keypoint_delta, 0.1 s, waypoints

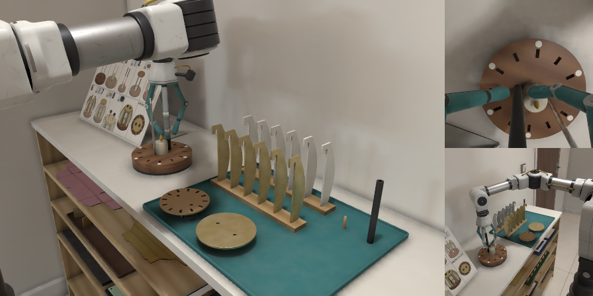R -158 392 1043, 1 100 -1, -79 0 -61, 27, tips 0 -20 199, 17 10 199, -18 10 200. Base. Camera 478, 0 39 92, 100 1 0

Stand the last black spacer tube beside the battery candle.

R500479499497499499504500505t500500500i500499500m499500500 B500500500
